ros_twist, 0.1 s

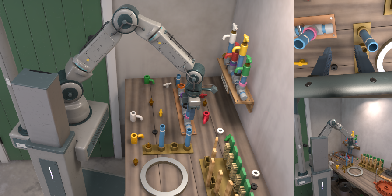R 169 -521 928, 0 0 -100, -96 -29 0, 41. Base. Camera -893 -564 1898, 75 17 -64, 23 -97 1

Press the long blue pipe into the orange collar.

twist: {linear: {x: -0.182, y: -0.018, z: -0.011}, angular: {x: 0.00, y: 0.00, z: 0.00}}
gripper: {position: 0.041}
cmd_vel: {linear: {x: 0.000, y: 0.000}, angular: {z: 0.00}}
